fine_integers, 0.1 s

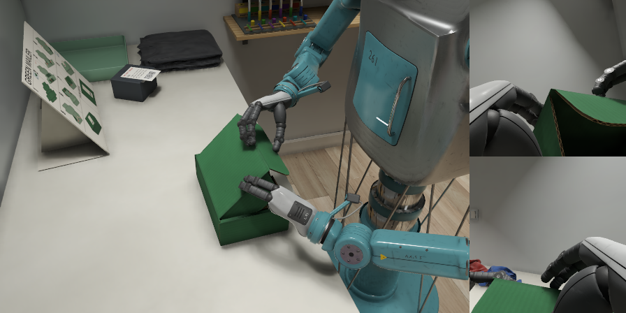R 403 9 181, 30 75 -59, 88 2 47, 50, tips 15 15 125, 21 80 126, 4 80 125. L 439 93 126, 36 -87 -33, -70 -2 -71, 54, tips 16 -14 124, 21 -83 126, 4 -83 125. Base. Camera 640 700 722, -19 -76 -62, -97 25 -1
40256,890,18069,-15930,-20461,-12659,5001,1498,1499,12484,2069,7995,12585,370,8005,12545,43892,9330,12556,12778,-20561,16946,5393,1584,-1414,12388,2120,-8292,12555,415,-8321,12516,0,0,0

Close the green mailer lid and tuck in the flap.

40267,894,18051,-15932,-20470,-12670,5127,1562,1329,12474,2065,8013,12586,348,7999,12527,43854,9334,12546,12737,-20618,16857,5022,1484,-1414,12388,2020,-8292,12555,415,-8221,12516,10,-2,-2
